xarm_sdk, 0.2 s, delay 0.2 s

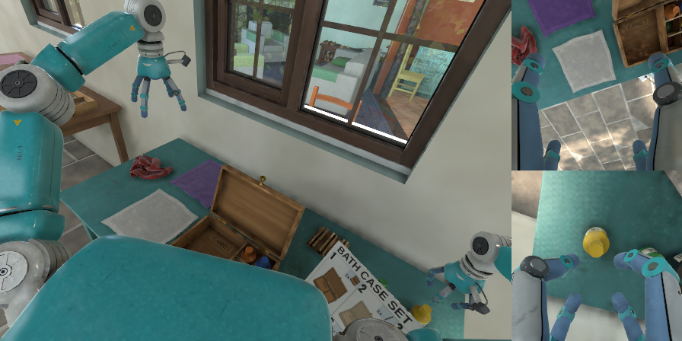R 345 -597 166, 1 0 -100, 77 64 1, 53, tips 0 -33 123, 33 0 123, 0 33 123, -33 0 123. L 499 282 506, 0 0 -100, 0 -100 0, 126, tips 0 73 123, 73 0 123, 0 -73 123, -73 0 123. Base. Camera -104 -91 811, 78 10 -61, 20 -97 10
right.set_servo_cartesian([345.1, -596.7, 166.3, 179.7, 0.2, 130.0])
right.set_gripper_position(355)
right.move_thumb(0.0, -32.9, 123.1)
right.move_index(33.1, 0.0, 123.5)
right.move_middle(0.0, 33.1, 123.4)
right.move_ring(-33.3, 0.0, 123.0)
left.set_servo_cartesian([499.3, 281.7, 506.3, -180.0, 0.2, 0.1])
left.set_gripper_position(850)
left.move_thumb(0.0, 72.7, 123.1)
left.move_index(72.8, 0.0, 123.1)
left.move_middle(0.0, -72.8, 123.1)
left.move_ring(-72.8, 0.0, 123.1)
base.move(0.0, 0.0, 0.0)

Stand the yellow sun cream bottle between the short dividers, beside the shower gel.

right.set_servo_cartesian([344.5, -599.1, 112.6, 179.7, 0.3, 130.0])
right.set_gripper_position(356)
right.move_thumb(0.0, -32.7, 123.1)
right.move_index(32.7, 0.0, 123.4)
right.move_middle(0.0, 32.7, 123.3)
right.move_ring(-33.6, 0.0, 122.9)
left.set_servo_cartesian([499.5, 281.8, 506.2, -180.0, 0.2, 0.1])
